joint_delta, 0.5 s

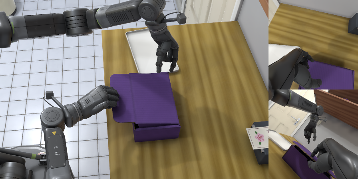R joints 76 23 -95 125 -18 -72 87, 470 89 113, 62 37 -69, 60 35 72, 5, tips 15 32 125, 15 62 125, 6 43 75, -10 40 66, -21 39 59. L joints 79 26 -37 67 58 -100 77, 650 185 149, -15 -66 -74, -65 -50 57, 39, tips 15 -9 125, 15 -84 126, 6 -44 74, -10 -40 66, -21 -39 60. Torso joints 187. Base. Camera 521 -550 1013, 2 60 -80, 100 -3 0

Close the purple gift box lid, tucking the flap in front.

R460500464475419511534499t500500500i500499500m500500500r500500500l500500499 L572343465203505534391501t500500500i500500500m500500500r500499499l500500500 B500500500
